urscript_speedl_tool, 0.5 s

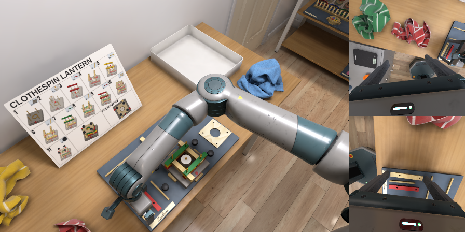R -104 868 208, 0 100 0, -69 0 73, 125. L -271 595 -50, 0 100 0, 37 0 93, 128. Base. Camera 898, 2 83 56, 100 -3 0

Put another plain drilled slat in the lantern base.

speedl(in_tool([-0.002, 0.000, -0.015, 0.00, 0.00, 0.00]), a=5) # right
rq_move(48) # right
speedl(in_tool([0.000, 0.000, 0.000, 0.00, 0.00, 0.00]), a=5) # left
rq_move(0) # left
set_base([0.000, 0.000, 0.000])
